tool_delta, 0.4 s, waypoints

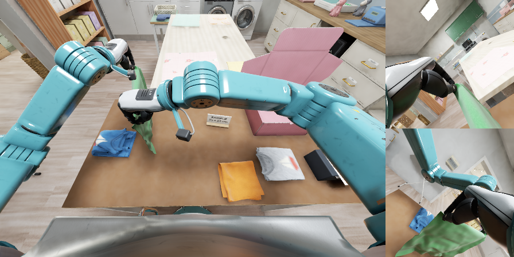R -164 281 229, -43 89 15, -89 -45 7, 0, tips 14 38 125, 17 50 125, 6 45 63. L -228 253 475, 0 83 56, 1 56 -83, 0, tips 16 -40 123, 16 -54 124, 7 -45 63. Base. Head 0 54. Camera 1366, 0 81 58, 100 0 0

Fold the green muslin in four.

R513524473493498489500t503520493i504481492m500500500 L483500492503500500500t501487495i502513495m500500500 B500500500
